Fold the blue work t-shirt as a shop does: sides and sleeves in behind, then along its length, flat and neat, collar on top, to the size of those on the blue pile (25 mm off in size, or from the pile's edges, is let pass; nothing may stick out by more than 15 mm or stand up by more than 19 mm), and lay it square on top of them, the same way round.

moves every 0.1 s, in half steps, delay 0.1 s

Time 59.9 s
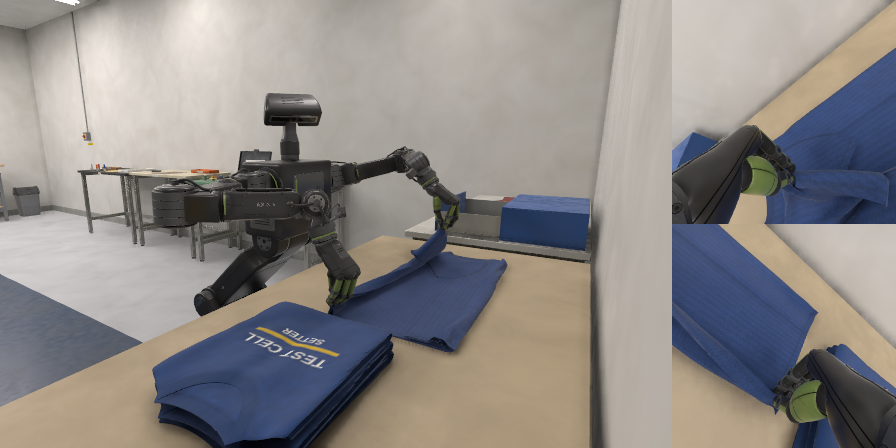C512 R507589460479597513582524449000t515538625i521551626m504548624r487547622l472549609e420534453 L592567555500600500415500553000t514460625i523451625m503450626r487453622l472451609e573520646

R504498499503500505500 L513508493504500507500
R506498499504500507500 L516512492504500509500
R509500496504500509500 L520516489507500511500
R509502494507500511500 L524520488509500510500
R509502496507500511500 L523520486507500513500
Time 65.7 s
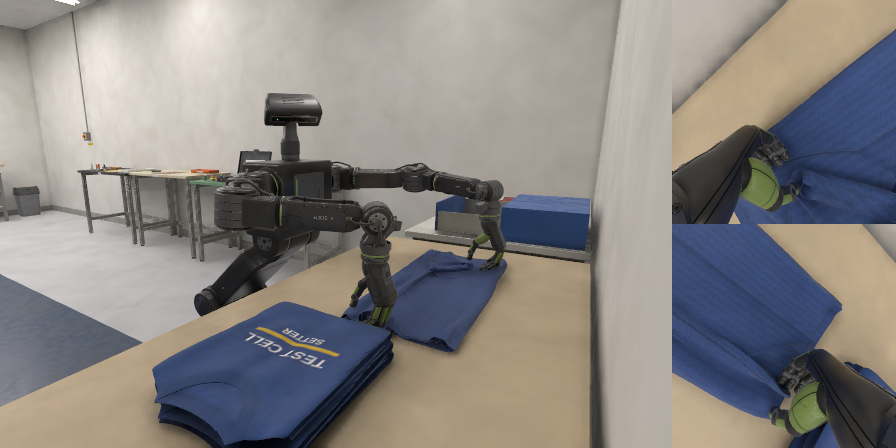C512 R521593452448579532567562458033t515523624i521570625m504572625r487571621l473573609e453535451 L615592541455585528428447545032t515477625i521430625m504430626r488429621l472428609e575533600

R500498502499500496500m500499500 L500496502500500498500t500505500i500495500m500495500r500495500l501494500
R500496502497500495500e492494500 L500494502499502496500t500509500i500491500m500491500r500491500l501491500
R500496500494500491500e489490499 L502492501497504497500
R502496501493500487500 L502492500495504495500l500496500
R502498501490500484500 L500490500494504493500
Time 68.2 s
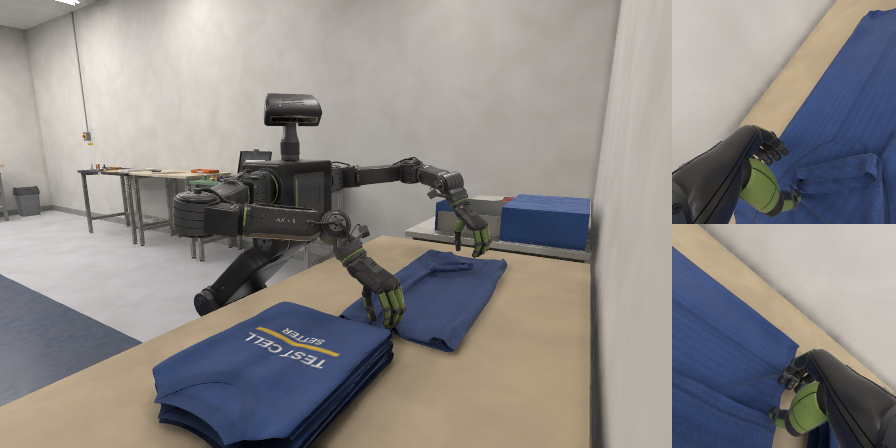C512 R532593445506600496585493447032t515523624i521570625m504570625r487571621l473573609e432538450 L606583541498600502447497585050t515486625i521421625m504421626r487421621l473418609e577530635

R507488496 L479500507486516495500
R507484496 L477500508486516495500
R506482499 L475498508486516495500
R506480499 L473498507488516495500
R506476499 L473500507488516495500
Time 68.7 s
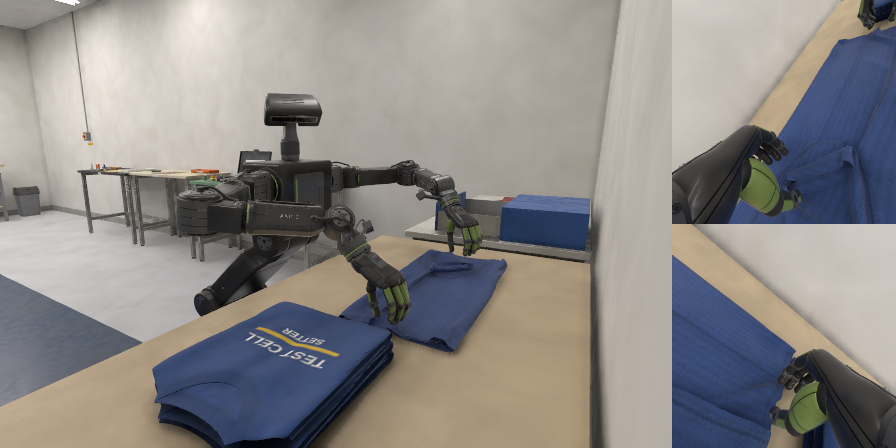C512 R534589443506600496585493447032t515523624i521570625m504570625r487571621l473573609e434537450 L600583542503599490461510592050t515486625i521421625m504421626r487421621l473418609e575533644

R504474499e506488499 L473500507486516495500
R504476499e503488497 L475500506486516495500
R504478499e502492500 L477500506488514495500
R502480500e500494500 L479500505491512496500
R500482500 L483500504493510498500
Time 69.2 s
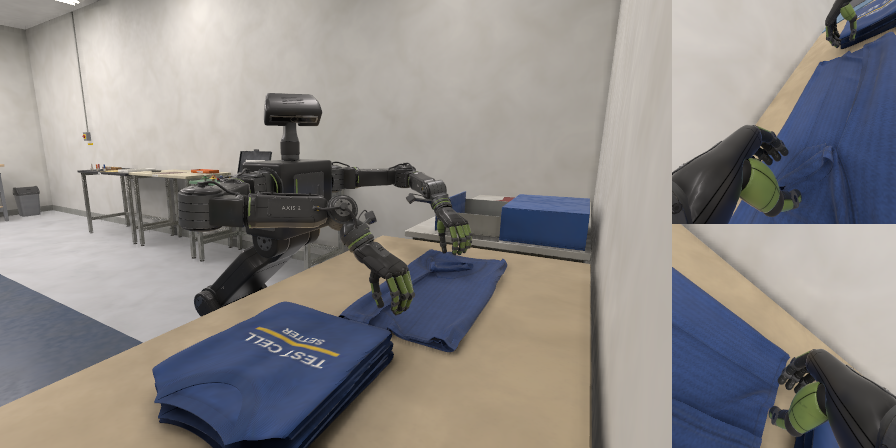C512 R536584443506600496585493447032t515523624i521570625m504570625r487571621l473573609e435535450 L594584543505598479475522594050t515486625i521421625m504421626r487421621l473418609e573536651

R500488500 L486500503496508499500
R500494500
hold
hold
L498502500500498500500
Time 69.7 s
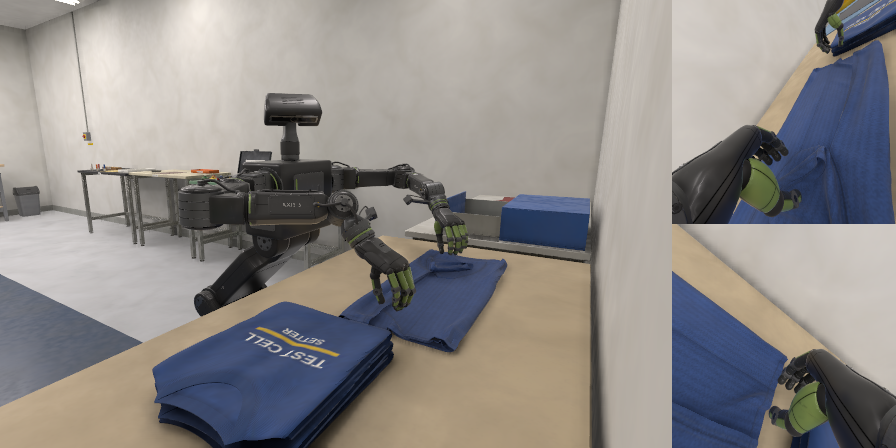C512 R536582443506600496585493447032t515523624i521570625m504570625r487571621l473573609e435534450 L592584543505597477478524595050t515486625i521421625m504421626r487421621l473418609e572537652

L498504500
L499508502500496500500
L499512502498494500500
L498516500500492500500
L498518500500490498500
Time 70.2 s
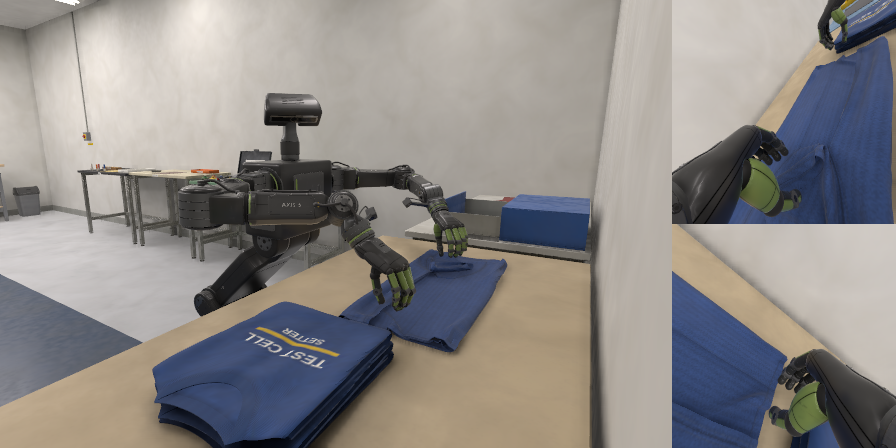C512 R536582443506600496585493447032t515523624i521570625m504570625r487571621l473573609e435534450 L592587543506597477474524593050t515486625i521421625m504421626r487421621l473418609e572538652

L498518500500490498500
L500516500500492500500
L500516498500494500500
L501516496500496500500
L502514491500498500500
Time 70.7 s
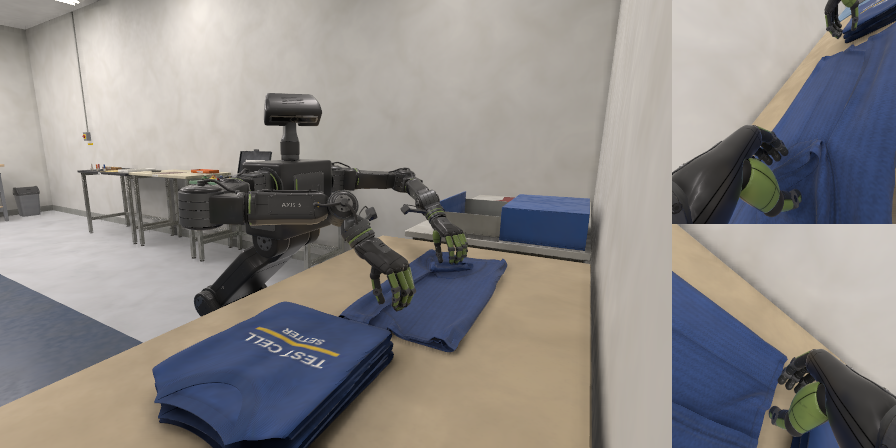C512 R536582443506600496585493447032t515523624i521570625m504570625r487571621l473573609e435534450 L592592543508597477468524591050t515486625i521421625m504421626r487421621l473418609e572540651

L503508487
L502504485
L502502485
L504500483
L506498482
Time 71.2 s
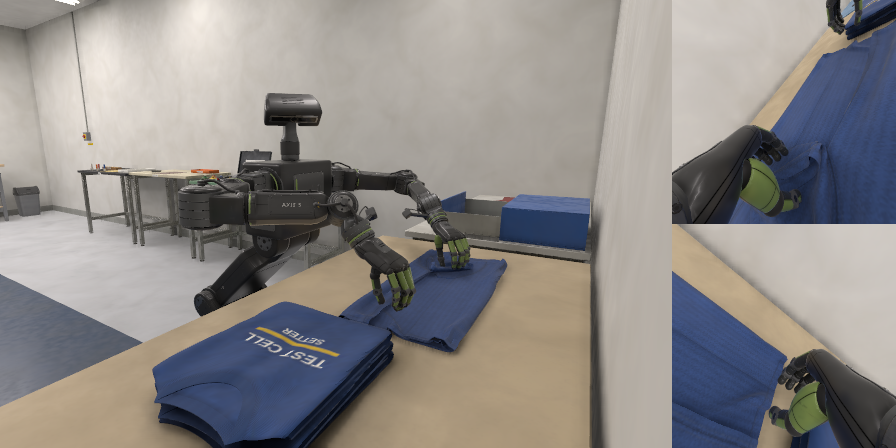C512 R536582443506600496585493447032t515523624i521570625m504570625r487571621l473573609e435534450 L594594538508597477467524591050t515486625i521421625m504421626r487421621l473418609e574542646

L504498483
L504498483
L506498482
L506498482
L504498483
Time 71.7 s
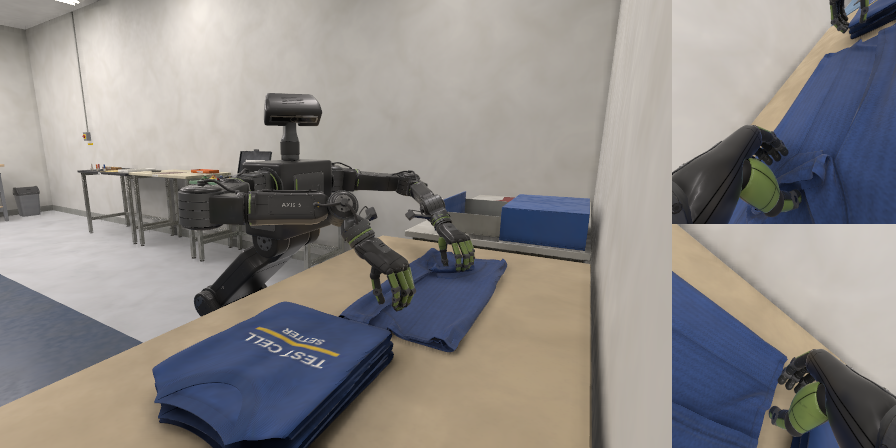C512 R536582443506600496585493447032t515523624i521570625m504570625r487571621l473573609e435534450 L595594533508597478467524591050t515486625i521421625m504421626r487421621l473418609e576542641

L504498483
L504498484
L505498488t500499499
L504498493
L501498496
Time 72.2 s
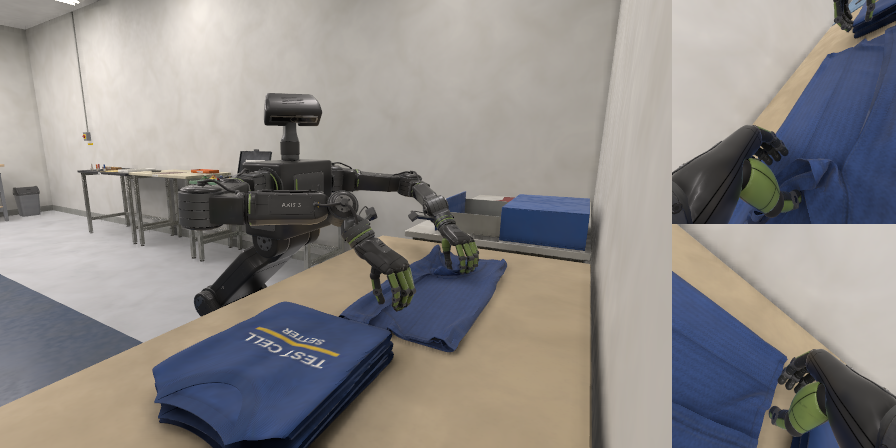C512 R536582442506600496585493447032t515523624i521570625m504570625r487571621l473573609e435534450 L597594528508597478467524591050t515486624i521421625m504421626r487421621l473418609e576543637

L500498498
hold
Lt500500501
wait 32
L499486502500498500500
L499472502502496501500
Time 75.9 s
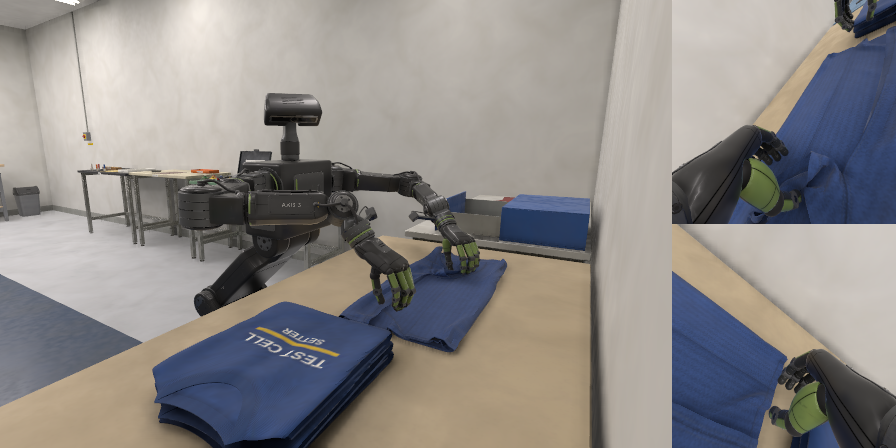C512 R536582442506600496585493447032t515523624i521570625m504570625r487571621l473573609e435534450 L597594528508597478467524591050t515486625i521421625m504421626r487421621l473418609e576542636

L500462506504494501500e502474500
L499456511507494502500e502468500
L499452521507490502500e500468508
L501452531505484503500
L505456546505482505500
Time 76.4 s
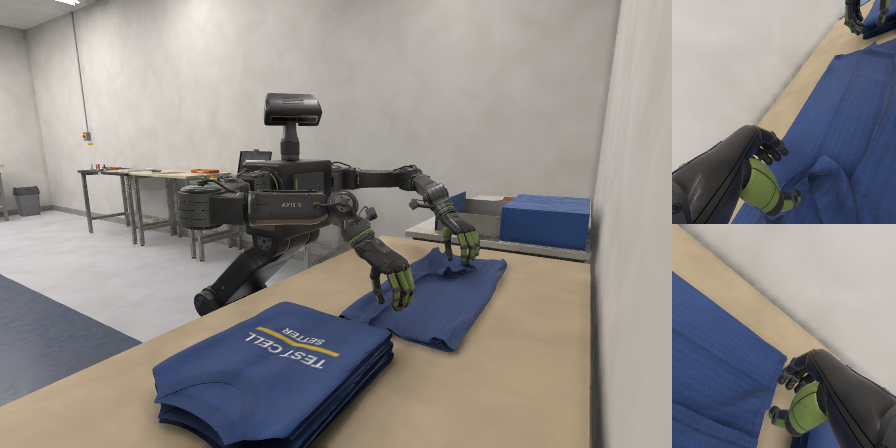C512 R536582442506600496585493447032t515523624i521570625m504570625r487571621l473573609e435534450 L597584530508598482461519590050t515486625i521421625m504421626r487421621l473418609e577536637

R499496502 L508456558507482504500
L509460568507484504500
L510464574507484504500
L511470576507484504500
L511474576507484502500
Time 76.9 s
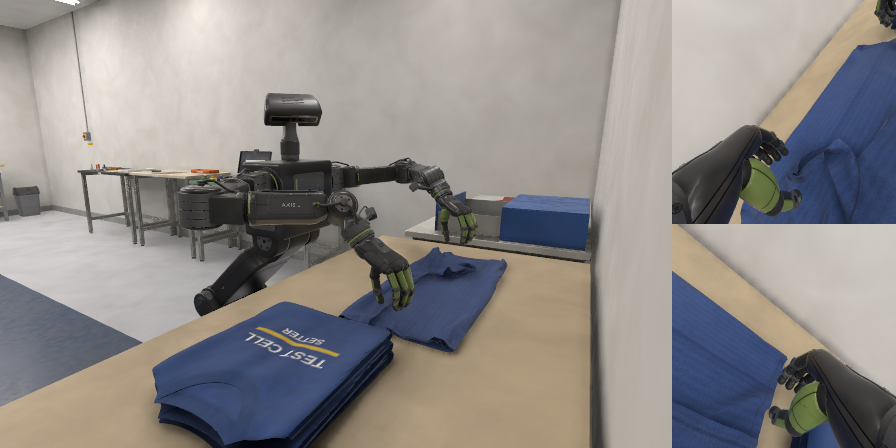C512 R536582443506600496585493447032t515523624i521570625m504570625r487571621l473573609e435534450 L599573549506599490445512582050t515486625i521421625m504421626r487421621l473418609e572530651

L508480574507484502500
L505486571505484505500
L502490567505484503500
L502490567505484503500
L500490568503484503500
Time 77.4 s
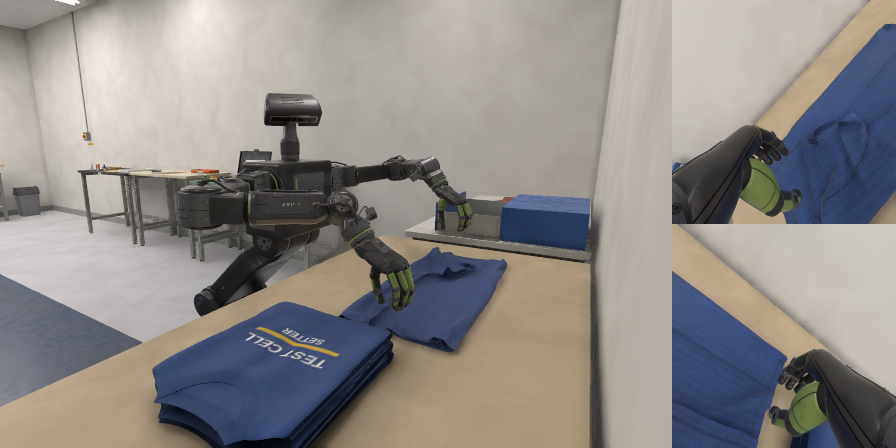C512 R536582443506600496585493447032t515523624i521570625m504570625r487571621l473573609e435534450 L601569568504600496432506573050t515486625i521421625m504421626r487421621l473418609e566530665

L501492570503484503500
L499494570502484501500
L497494571502486501500
L495494571503486503500
L495494569503486503500
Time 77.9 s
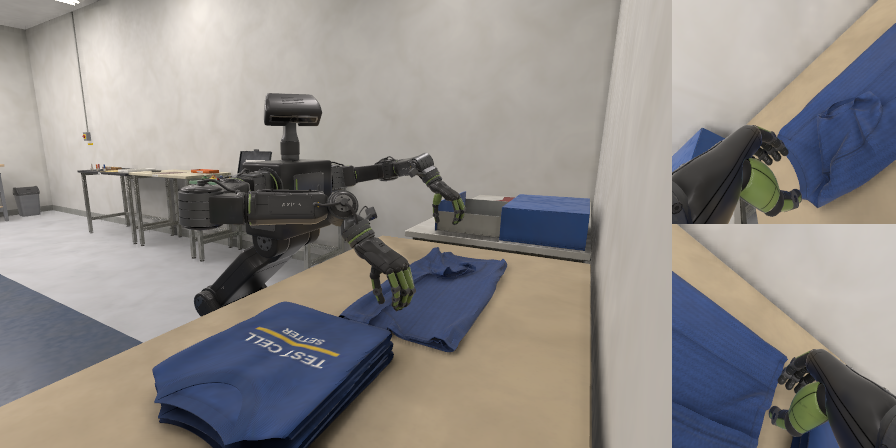C512 R536582443506600496585493447032t515523624i521570625m504570625r487571621l473573609e435535450 L601568586502600498423503564050t515486625i521421625m504421626r487421621l473418609e558531675

L497496561502486501500
L497498554502488501500
L496498542502492501500
L495498528500494502500
L498498515
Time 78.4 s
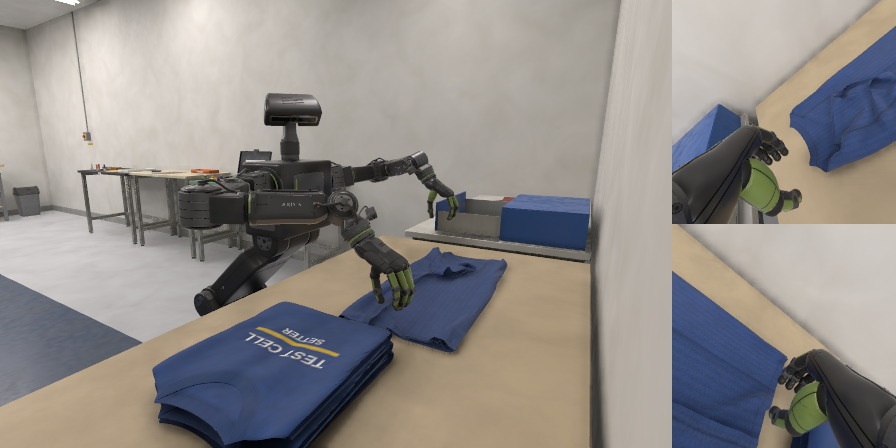C512 R536582443506600496585493447032t515523624i521570625m504570625r487571621l473573609e435535450 L601567603500600500416500554050t515486625i521421625m504421626r487421621l473418609e548534685

hold
hold
hold
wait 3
L498498499499496502500
L497498497497494503500
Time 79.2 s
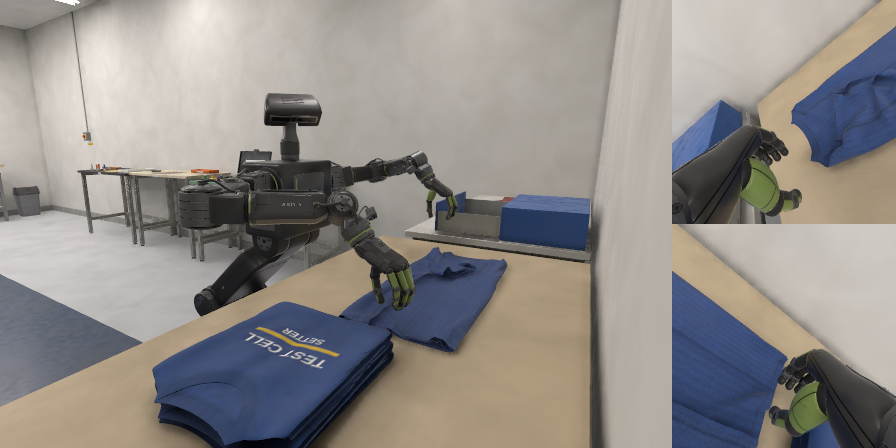C512 R536582443506600496585493447032t515523624i521570625m504570625r487571621l473573609e435535450 L601567604500600500415500553050t515486625i521421625m504421626r487421621l473418609e547534685

L499498494495490505500
L499498494492486508500
L498498492490484509500
L498498490488482511500
L499496488485478514500
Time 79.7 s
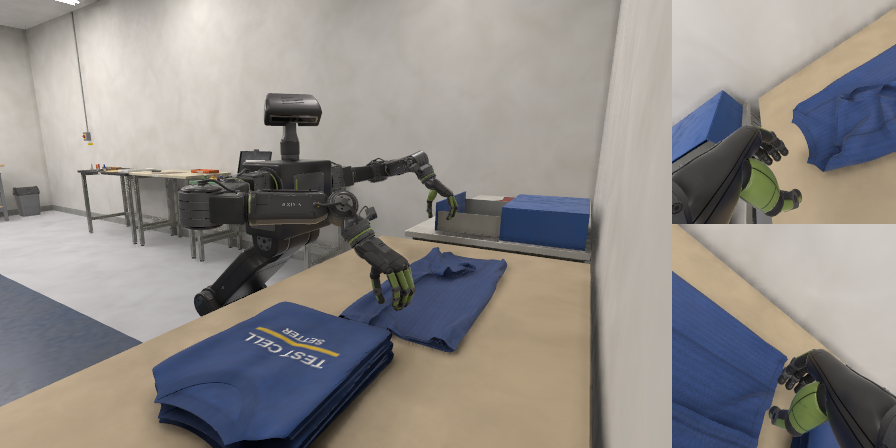C512 R536582443506600496585493447032t515523624i521570625m504570625r487571621l473573609e435535450 L600567602494600493410498544050t515486625i521421625m504421626r487421621l473418609e548533684

L499496486483474516500
L499498486483470516500
L500498485482466519500
L500496484481464521500
L502496483479462522500
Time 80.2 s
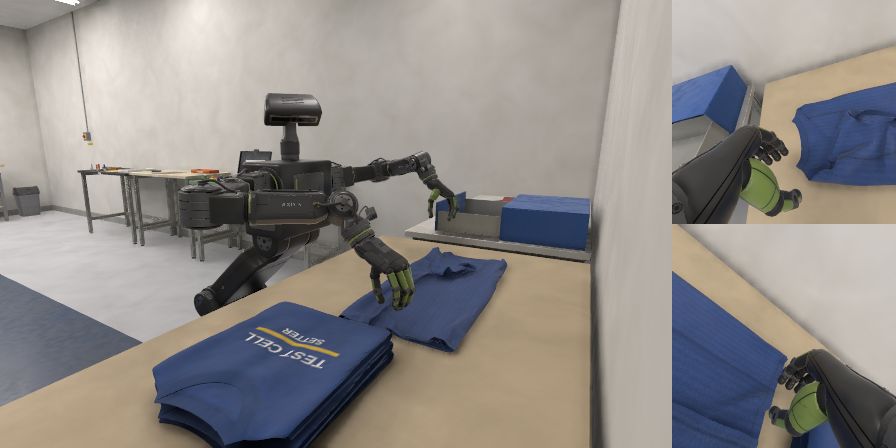C512 R536582443506600496585493447032t515523624i521570625m504570625r487571621l473573609e435535450 L600567597481594472402486517050t515486625i521421625m504421626r487421621l473418609e551533682

L504496483479458524500
L504494483480456526500
L505494480478452526500e510492489
L508496482478450528500e510490489
L508496484479448530500
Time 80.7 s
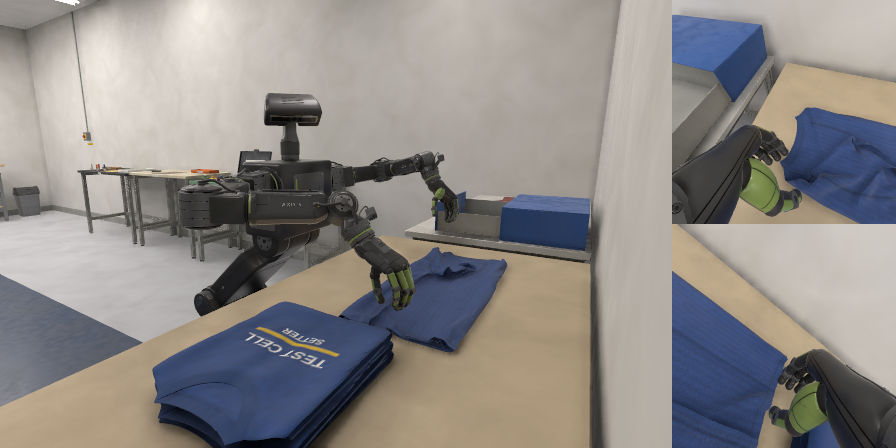C512 R536582443506600496585493447032t515523624i521570625m504570625r487571621l473573609e435534450 L601565590478580445409462482050t515486625i521421625m504421626r487421621l473418609e554532679

L508496484479444530500
L510496483479442530500
L511498485479442532500
L511498487480440534500
L510500489482438535500
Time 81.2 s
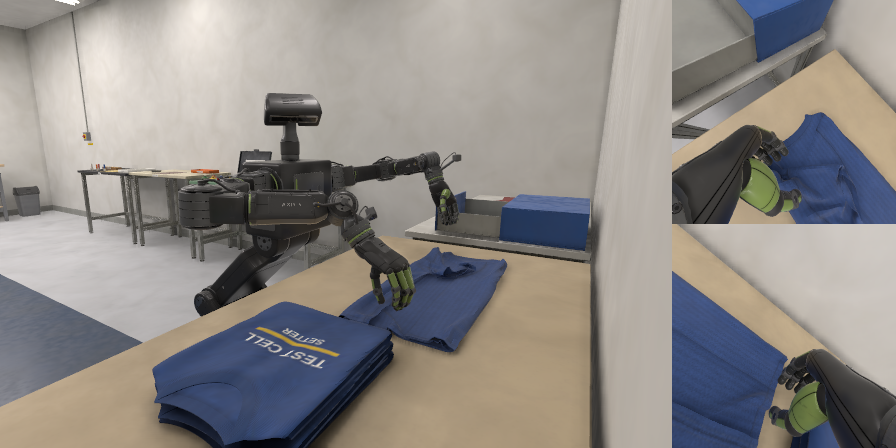C512 R536582443506600496585493447032t515523624i521570625m504570625r487571621l473573609e435534450 L605564585490564424439435454050t515486625i521421625m504421626r487421621l473418609e557531676

L510502491484436535500
L510502491484434535500
L508504492484434537500
L505506497486434536500
L503506497488434536500
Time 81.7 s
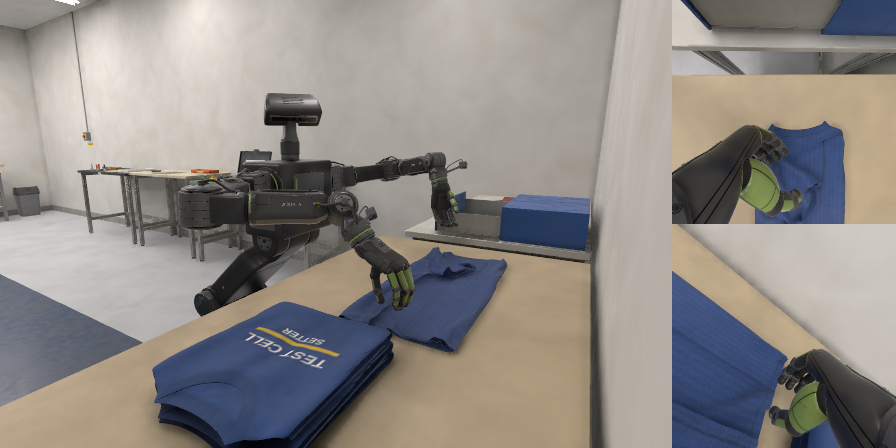C512 R536582443506600496585493447032t515523624i521570625m504570625r487571621l473573609e435534450 L609565582520552417498416446050t515486625i521421625m504421626r487421621l473418609e561531672

L501506498490434535500e512492483
L500508498492434535500
L498508499494434534500
L494510500495436536500
L492508500497436536500
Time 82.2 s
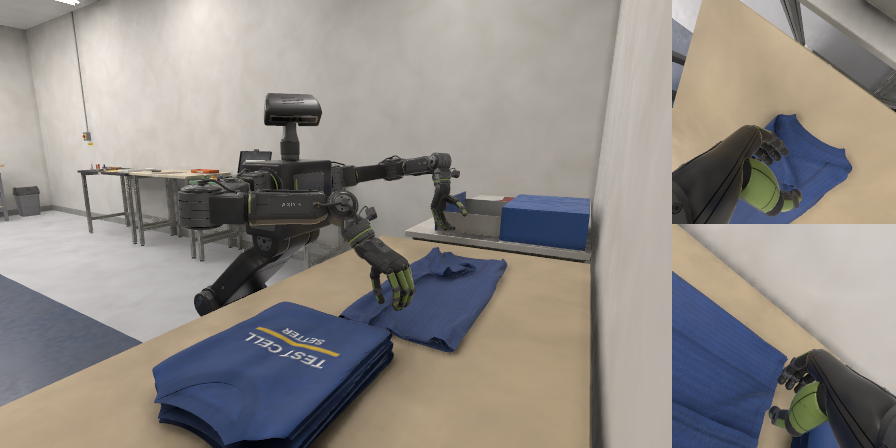C512 R536582443506600496585493447032t515523624i521570625m504570625r487571621l473573609e435534450 L611568582551559438559423475050t515486625i521421625m504421626r487421621l473418609e564530666

L490508500498438533500
L487508499500440533500
L485506498502442533500
L483504496501444531500
L481504497503446528500
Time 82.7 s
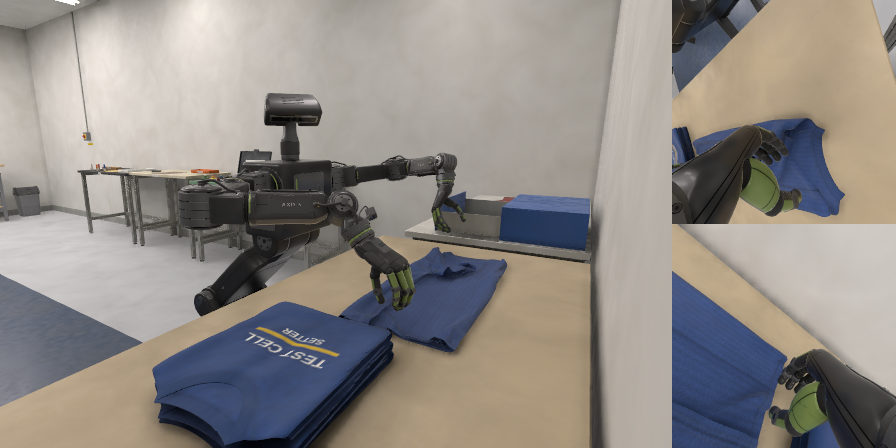C512 R536582443506600496585493447032t515523624i521570625m504570625r487571621l473573609e435534450 L608572582556577469583447517050t515486625i521421625m504421626r487421621l473418609e567530662

L481504497503450528500
L483502496505452528500
L483500496504454526500
L482500494506458523500
L482500494506460523500
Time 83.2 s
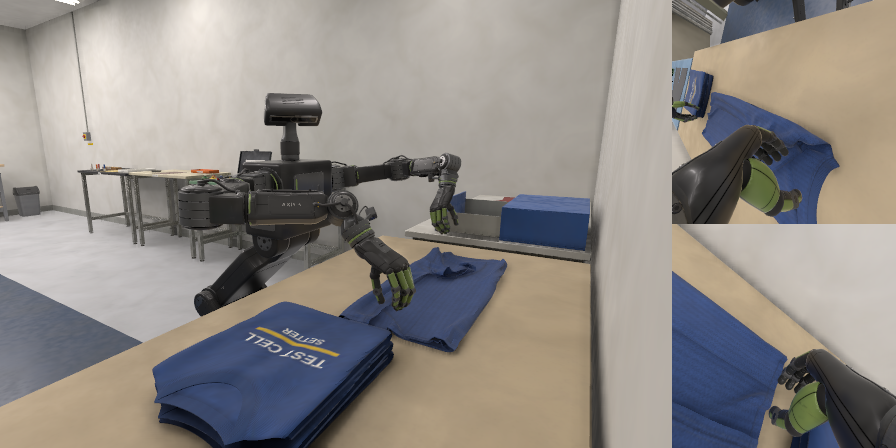C512 R536582443506600496585493447032t515523624i521570625m504570625r487571621l473573609e435534450 L603573582542591496578467554050t515486625i521421625m504421626r487421621l473418609e569529658

L484498494505464521500
L484498494505466519500
L484496496506472515500
L486496495505474513500
L488496495503478514500
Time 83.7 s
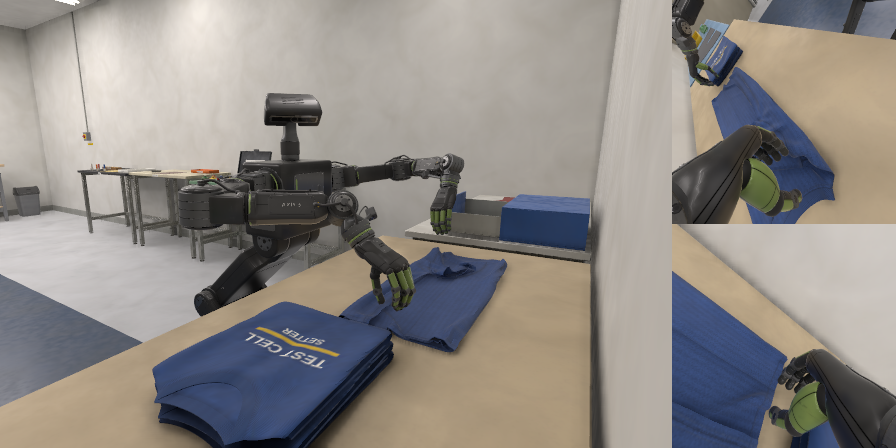C512 R536582443506600496585493447032t515523624i521570625m504570625r487571621l473573609e435534450 L598573581523597512562476574050t515486625i521421625m504421626r487421621l473418609e570529656

L491498496503482512500
L493498498504486507500
L493496498503488505500
L494496500501492504500
hold
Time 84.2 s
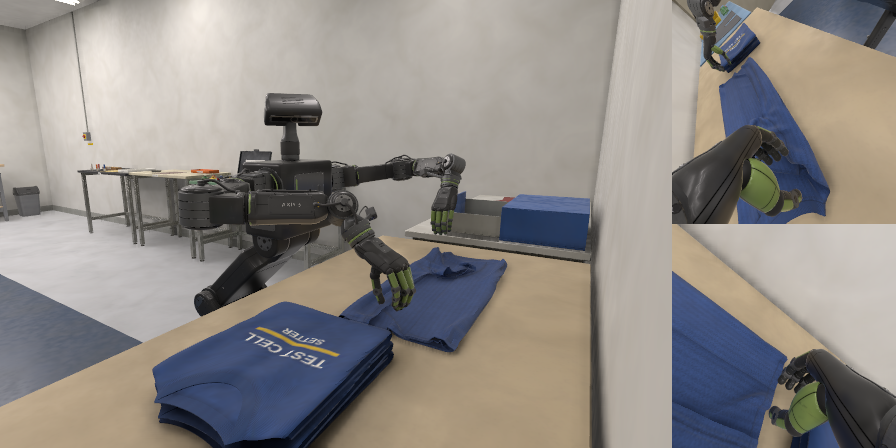C512 R536582443506600496585493447032t515523624i521570625m504570625r487571621l473573609e435534450 L596573580512598518552479583050t515486625i521421625m504421626r487421621l473418609e571529655

hold
L498502500500500500500
L498504500
L498508500
L498512500
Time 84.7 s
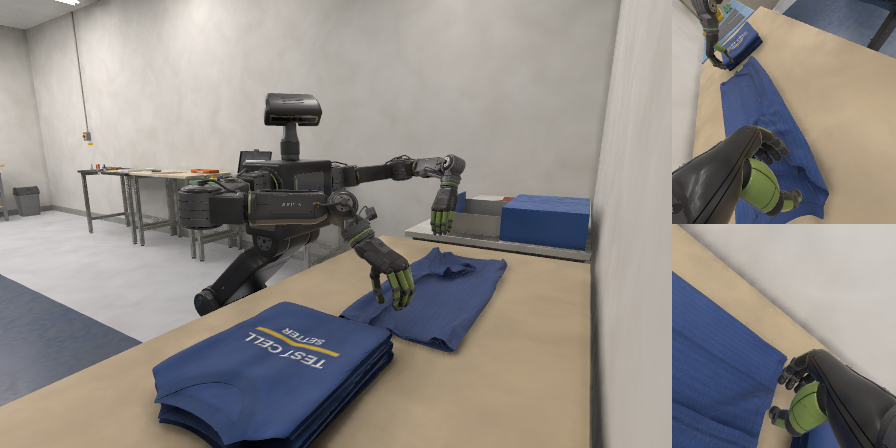C512 R536582443506600496585493447032t515523624i521570625m504570625r487571621l473573609e435534450 L595574580511598518552479583050t515486625i521421625m504421626r487421621l473418609e571529655

L500514502
L500516502
L498518500
L498518500
L498518500
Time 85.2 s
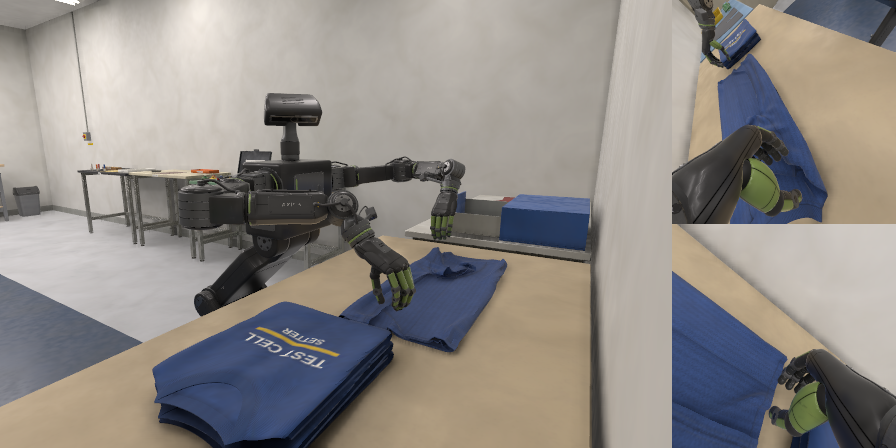C512 R536582443506600496585493447032t515523624i521570625m504570625r487571621l473573609e435534450 L595578580511598518552479583050t515486625i521421625m504421626r487421621l473418609e571531655

L499518502
L499516502500500502500
L498516500
L498518500
L498518500
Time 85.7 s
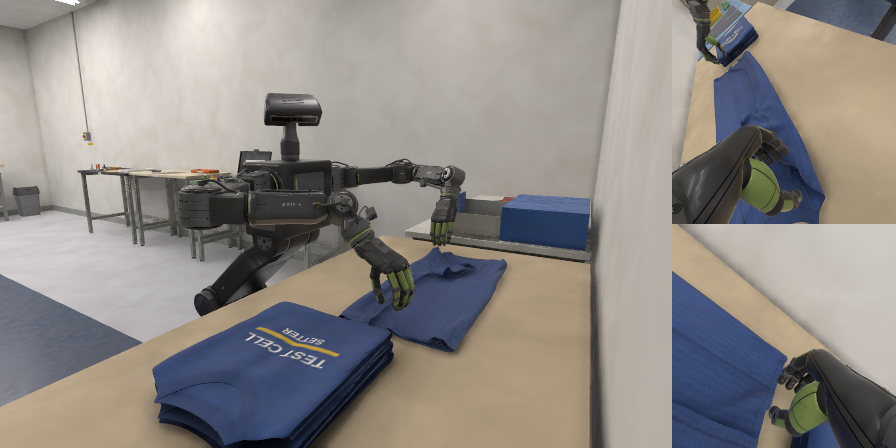C512 R536582443506600496585493447032t515523624i521570625m504570625r487571621l473573609e435534450 L595584580510598518552479583050t515486625i521421625m504421626r487421621l473418609e571533655

L499516502
L499516502
L497516505
L495516505
L496516507
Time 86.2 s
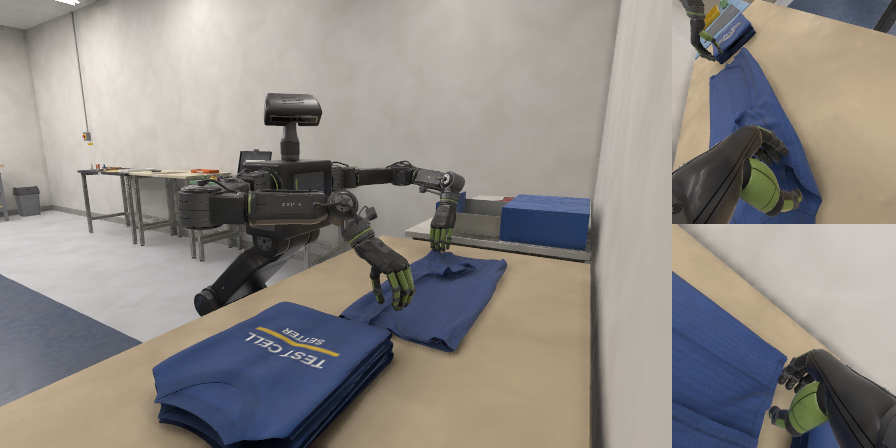C512 R536582443506600496585493447032t515523624i521570625m504570625r487571621l473573609e435534450 L595590580511598518552479583050t515486625i521421625m504421626r487421621l473418609e571535656

L495514512
L493510514
L494508516
L494508518
L492506518
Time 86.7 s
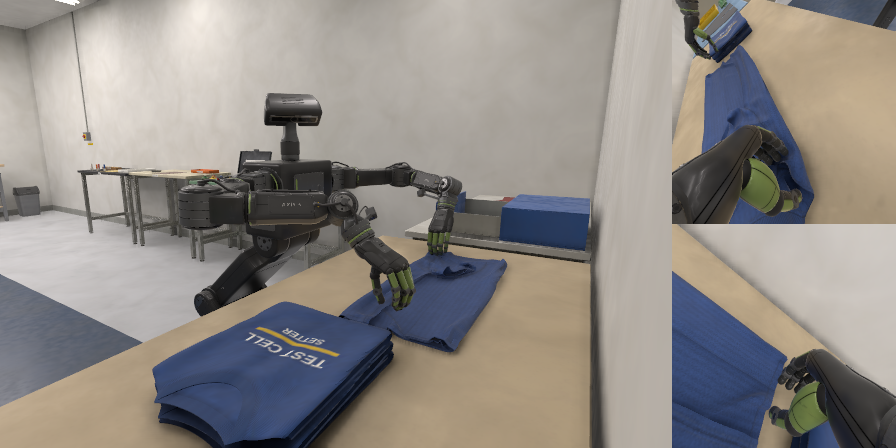C512 R536582443506600496585493447032t515523624i521570625m504570625r487571621l473573609e435534450 L594593583511598518552479583050t515486625i521421625m504421626r487421621l473418609e570536658

L492504516
L493502514
L497500511
L498498507
L497498505
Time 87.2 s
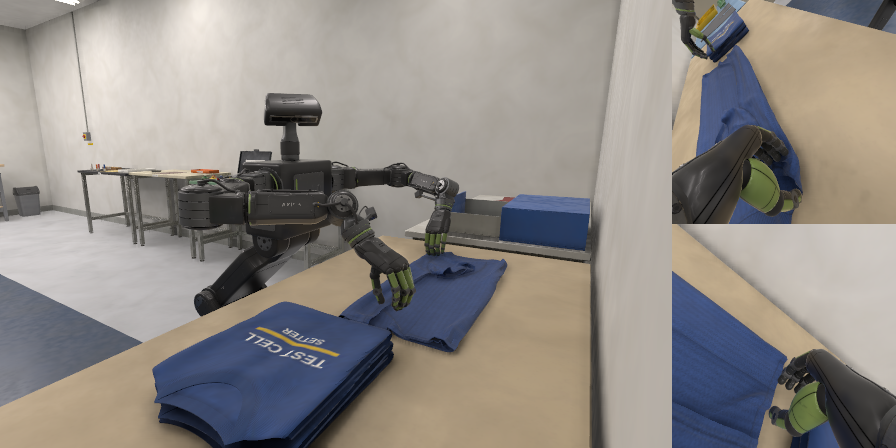C512 R536582443506600496585493447032t515523624i521570625m504570625r487571621l473573609e435534450 L593594587511598518552479583050t515486625i521421625m504421626r487421621l473418609e568536662

hold
hold
hold
R503494512500498498500
R510490524 L499498502
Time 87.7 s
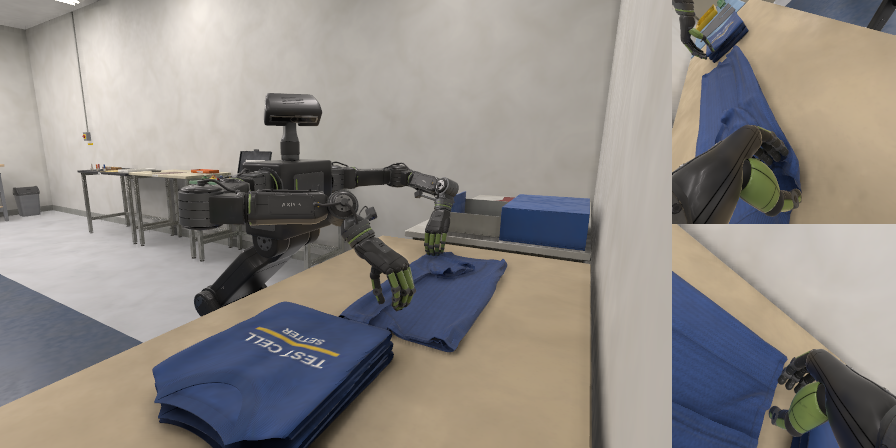C512 R536582443506600496585493447032t515523624i521570625m504570625r487571621l473573609e435534450 L593594587511598518552479583050t515486625i521421625m504421626r487421621l473418609e567536662

R517486537500496498500
R522484548498494499500 L499498504
R529482559497494497500 L499498504
R533480566499494496500 L498498507
R536480569499492496500e546486503
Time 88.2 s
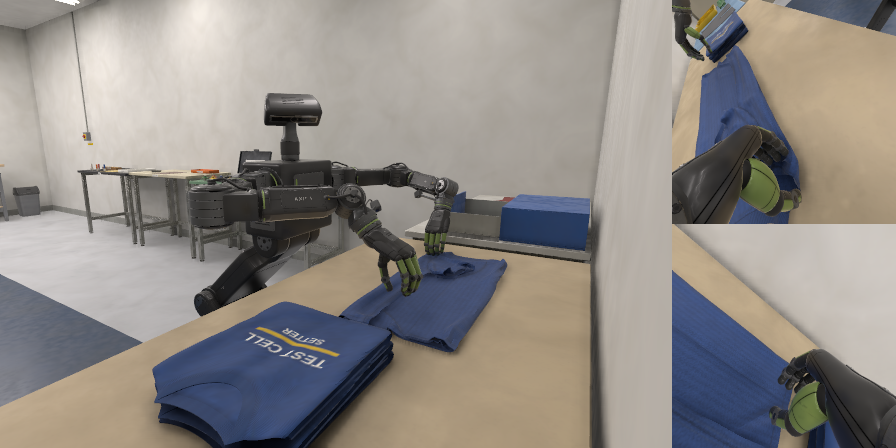C512 R544578457509599495587490452032t515523624i521570625m504570625r487571621l473573609e443534450 L593594588511598518552479583050t515486625i521421625m504421626r487421621l473418609e567536663

R536482569499492496500 L499498504
R536484569497492497500 L499498504
R536484569497492495500 L499498504
R537488567499492494500
R537490567499492496500 L497498503
